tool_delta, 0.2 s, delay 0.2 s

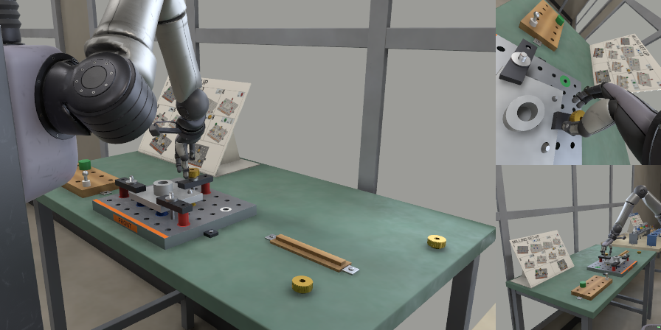R -155 328 1074, 0 100 0, -26 0 97, 36, tips 11 14 105, 20 62 105, 5 62 105, -8 34 55. Base. Camera 421, 0 28 96, 100 0 0

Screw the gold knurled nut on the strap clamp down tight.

R459511500500500500497t502503500i500499500m500500500r500500499 B500500501
